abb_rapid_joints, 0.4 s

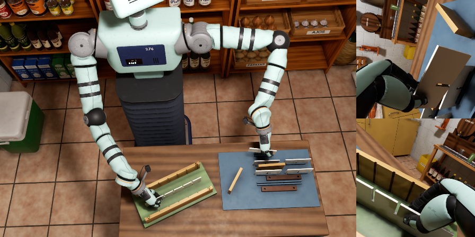R joints 49 6 -31 49 65 -54 22, 570 34 71, -16 38 -91, 92 40 0, 1, tips 13 30 104, 17 43 105, 4 44 104. L joints 18 93 -47 110 42 -48 56, 404 517 144, 4 45 -89, -99 14 2, 0, tips 13 -32 104, 19 -44 106, 4 -46 105. Torso joints 400. Base. Camera 910 164 1487, -45 -2 -89, 4 100 -4
T_ROB_R: MoveAbsJ [49.0,6.0,-31.4,48.5,65.2,-54.3,22.4], vmax, fine, tool0;
T_ROB_R: g_MoveTo 0.6;
T_ROB_R: Set_thumb [12.8,30.2,103.8];
T_ROB_R: Set_index [17.2,42.6,105.2];
T_ROB_R: Set_middle [3.6,44.0,104.4];
T_ROB_L: MoveAbsJ [17.7,93.2,-47.0,110.1,42.4,-47.8,55.5], vmax, fine, tool0;
T_ROB_L: g_MoveTo 0.0;
T_ROB_L: Set_thumb [13.0,-32.0,104.5];
T_ROB_L: Set_index [18.5,-43.6,105.9];
T_ROB_L: Set_middle [3.7,-45.6,105.0];
Set_torso [400.3];
Set_base [0.0,0.0,0.0];

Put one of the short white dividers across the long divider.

T_ROB_R: MoveAbsJ [48.8,6.3,-31.5,49.7,65.0,-55.0,23.3], vmax, fine, tool0;
T_ROB_R: g_MoveTo 0.0;
T_ROB_R: Set_thumb [13.9,37.4,101.6];
T_ROB_R: Set_index [16.8,36.6,102.8];
T_ROB_R: Set_middle [3.7,43.3,104.1];
T_ROB_L: MoveAbsJ [33.1,86.7,-52.4,109.5,55.8,-51.7,35.9], vmax, fine, tool0;
T_ROB_L: Set_thumb [13.8,-40.8,101.7];
T_ROB_L: Set_index [17.5,-36.5,103.4];
T_ROB_L: Set_middle [3.7,-42.7,104.1];
Set_torso [397.3];
Set_base [0.0,0.1,0.0];
